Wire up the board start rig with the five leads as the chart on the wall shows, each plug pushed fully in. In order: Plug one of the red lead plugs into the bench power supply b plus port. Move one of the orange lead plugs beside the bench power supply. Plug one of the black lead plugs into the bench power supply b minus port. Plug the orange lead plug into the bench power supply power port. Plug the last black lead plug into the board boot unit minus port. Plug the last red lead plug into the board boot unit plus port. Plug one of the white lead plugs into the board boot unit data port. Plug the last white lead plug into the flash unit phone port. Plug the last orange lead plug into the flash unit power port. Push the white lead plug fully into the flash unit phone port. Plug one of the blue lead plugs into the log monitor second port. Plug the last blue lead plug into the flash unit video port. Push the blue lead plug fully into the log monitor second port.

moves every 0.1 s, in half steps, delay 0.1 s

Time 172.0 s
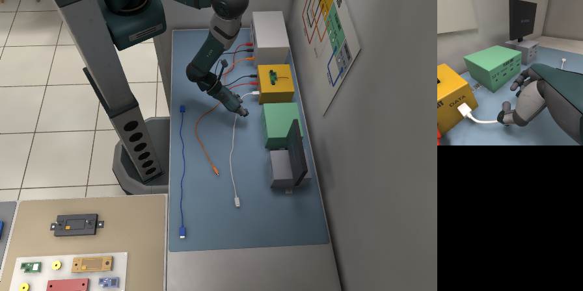C562 R526758426559577523540496408018t517524607i517570608m506543574e506637428

R487502403456488525500
R487502399458486525500
R489504401460486527500
R489504401462484529500
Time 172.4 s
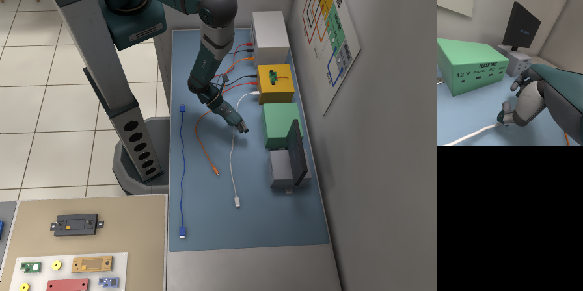C562 R522759404542591501551477417018t517524607i517570608m506543574e498633416

R487502401462482531500
R487502403462482531500
R489502403464480534500
R489504403465480536500
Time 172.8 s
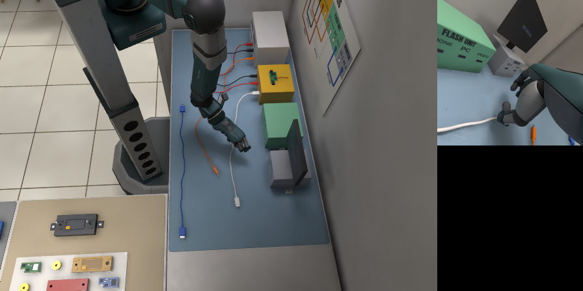C562 R519760382521595479568470433018t517524607i517570608m506543574e491630407

R489504403465480536500
R487502403465478536500
R487502403465478536500
R489504403467476538500
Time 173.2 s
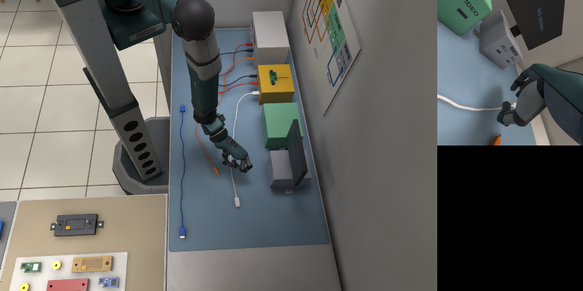C562 R516761360501590456585476453018t517524607i517570608m506543574e484631401

R489506403469476540500
R489510403469476540500
R490510411471476536500
R492508445482486523500
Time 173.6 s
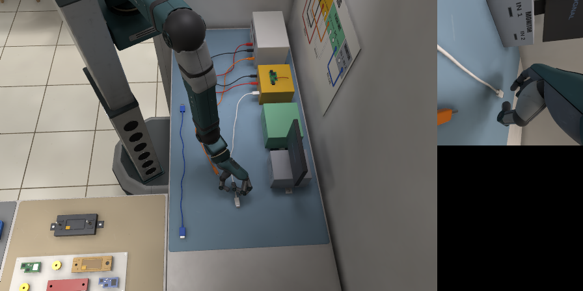C562 R513762338486575436596495473018t517524607i517570608m506543574e479635396

R495502482493496508500
hold
hold
R518516503500496500500
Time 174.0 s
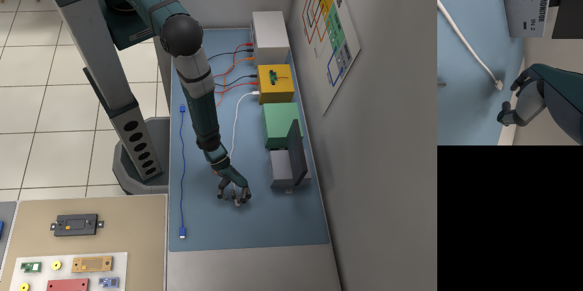C562 R512762333484571431597500478018t517524607i517570608m506543574e477638395

R534532504500494500500
R526536504
R510530503
R502518502
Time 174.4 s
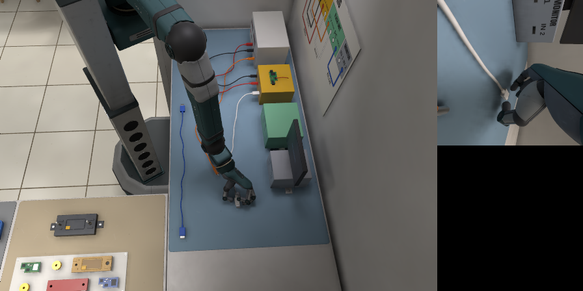C562 R517769334486571431598500480018t517524607i517570608m506543574e479644396

hold
hold
Rt501505500i501495500
hold
R500504504i501495500
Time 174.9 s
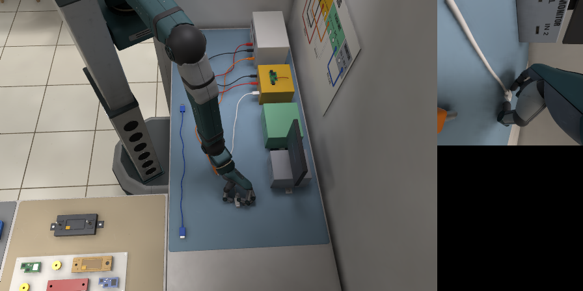C562 R517770334486571431598500480017t517525606i517569608m506543574e479646396

R498504504i501494500
Ri501494499
Rt500497500i501494499
Ri501494499
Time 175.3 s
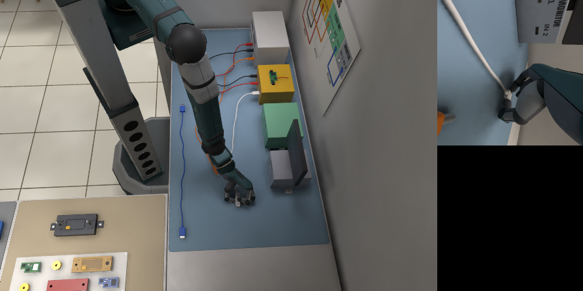C562 R518769334486571431598500480011t517529606i517565609m506543574e479646396

Ri501494499
R496504502
Ri501494500
hold
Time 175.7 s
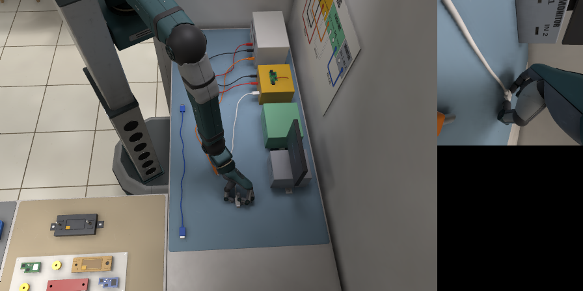C562 R518769334486571431598500480011t517526606i518561608m506543574e479646396

Ri501495500
Ri501494500
hold
Ri501494499
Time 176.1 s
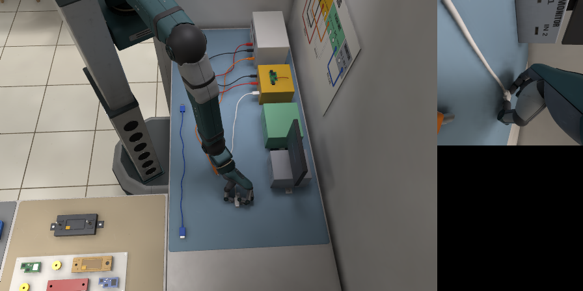C562 R518769334486571431598500480010t517526606i519558609m506543574e479646396

Rt500501500i500498499
Rt500505499i500495497m500500499
Rt500508497i501492495m500500497
Rt501510496i502489494
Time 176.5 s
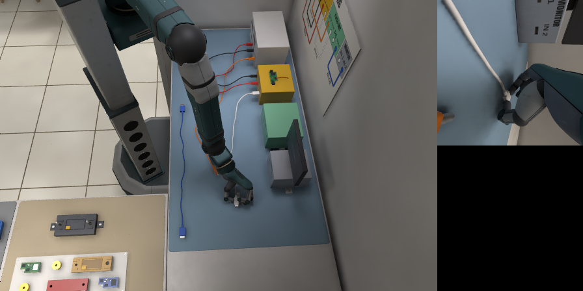C562 R517769334486571431598500480008t517527606i518556608m506543574e479646396

Rt500507497m500500497
Rm500500497
Rm500500497
Rm500500497
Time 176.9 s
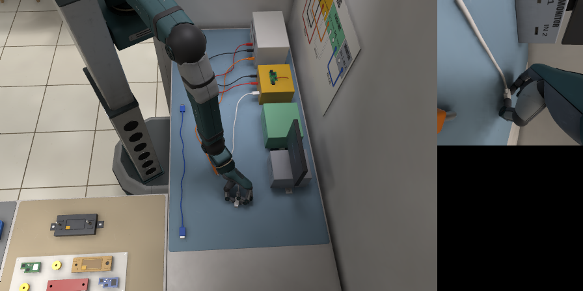C562 R517769334486571431598500480004t518531607i518558609m506544570e479646396

R500506500
Ri503488492m500500497
R500504524497490510500
R497500568492472528500m500500497
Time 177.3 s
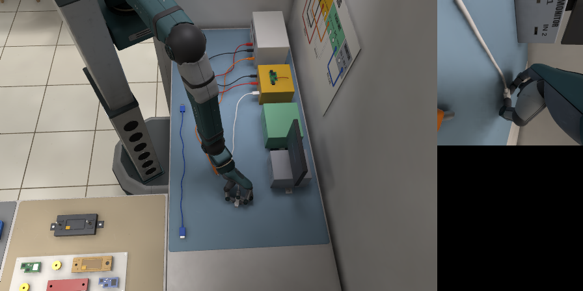C562 R517769334486570430598500481004t518532607i522557609m506544566e479646396

R491502606491460539500
R486504615491456541500
R484504613491456538500m500501499
R480506613494458536500
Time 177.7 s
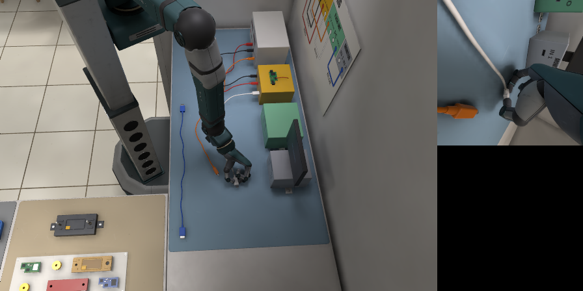C562 R517766354491561422596525508004t518532607i524557609m506544564e485638401

R474510613494460534500
R472510612494460530500
R472510614494462526500
R472510614496462524500
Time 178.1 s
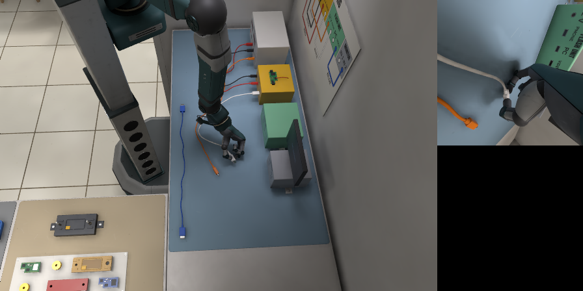C562 R515765377502556417584544532004t517531608i524556609m506545563e492632408

R474510613497464522500
R478512613499466516500
R493512602507470520500
R518512587518474535500
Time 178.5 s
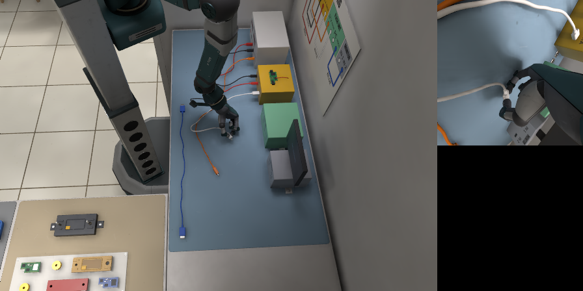C562 R513765401516556419568553550005t517530608i524555610m506545563e500631418

R542512557519472545500
R563510516511468545500
R567510487506470536500t502508493i497493493
R562510472502476524500
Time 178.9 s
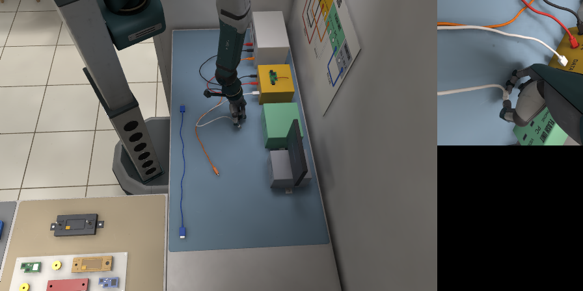C562 R523766412513570429537563569005t516530609i525554609m506545563e505622430

R544510471501486514500
R522510477
R507510480
hold
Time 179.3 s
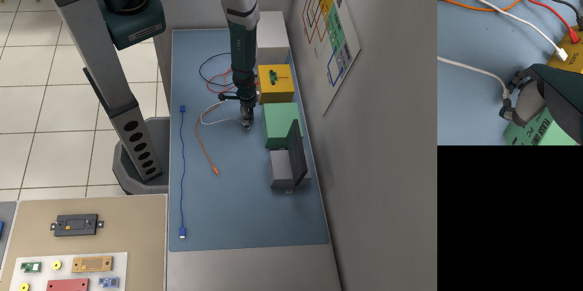C562 R530766410512572432523565573004t518531608i522556609m506545563e505622431

hold
Rt500503498i498494496
Rt499500500i500501500
Rt500497500i501503500
Rt500495501i502505500
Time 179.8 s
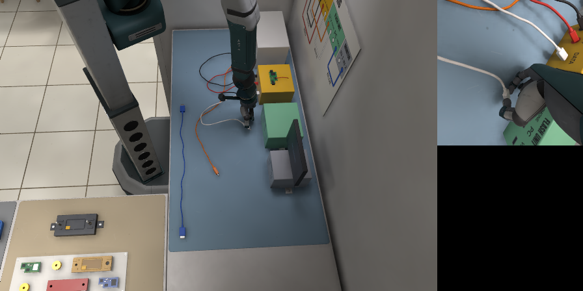C562 R530766410512572432524565573005t518531608i521556609m506545563e505622431

Rt499492499i500514500m500499503
Rt499493499i497516501m500500506
Rt499498498i495518502m500499507
Rt500503499i494519504m500500506
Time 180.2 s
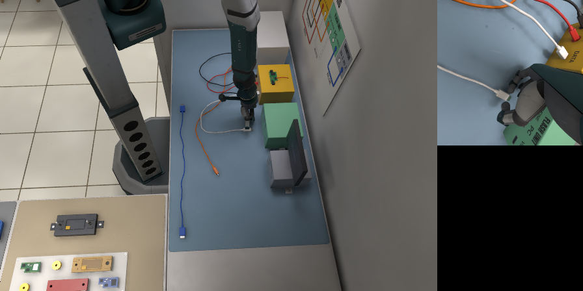C562 R530766409512572432524565572013t517522608i522558604m506544566e505623431

R499496490500512494500i493519504m500500505
R491472489505536488500i493519505
R477462488509558483500i494514503m500500502
R469466490514570477500i499498501
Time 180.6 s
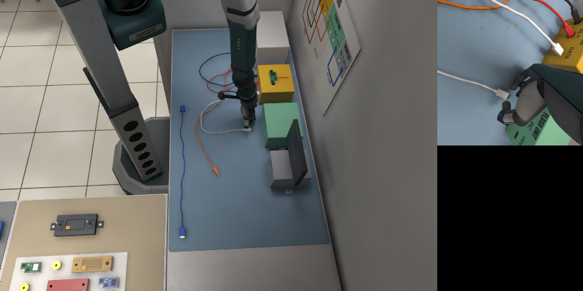C562 R530764409507573432535562570020t517525607i516576608m506544573e504620431

R468476492516576473500i501490499
R470484494518578473500i501489499
R472486496520576471500i501494499
R472486496520574471500
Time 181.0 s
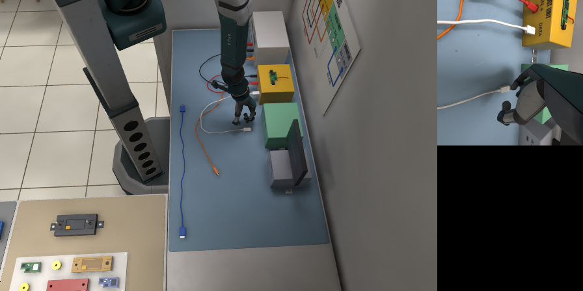C562 R523758408486581443578545544017t517525607i517571608m506544574e501614428

R472488496522574469500
R474490498522574467500
R478492498524572466500
R480496499524570466500i500499500
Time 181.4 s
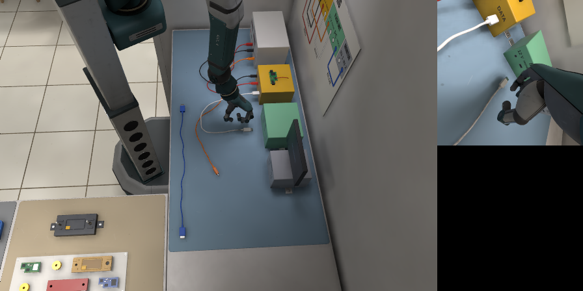C562 R517756409480593468598520498016t517525607i517569608m506544574e497612424

R482500501527568464500
R486502501529568462500
R492506501531566460500
R498512502531564458500
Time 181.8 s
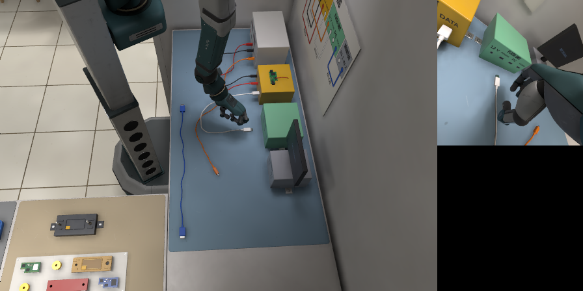C562 R514755410498600494586499449015t517525607i517568608m506544574e496615419

R504518502533562456500
R512524503535560454500
R516528505537556452500
R518530507539554451500
